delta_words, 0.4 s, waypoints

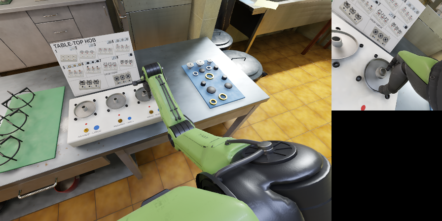R -101 588 545, 3 100 -9, -36 9 93, 35, tips 15 11 124, 15 78 125, 7 44 74, -10 40 66. Base. Head -26 54. Camera 672, 0 81 58, 100 0 0

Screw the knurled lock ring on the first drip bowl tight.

R left 16 down 4 away 1 tipaway 4 ccw 3 tipleft 2 open 2t500500500i500504500m500500500r500500500 B500500500 E500500
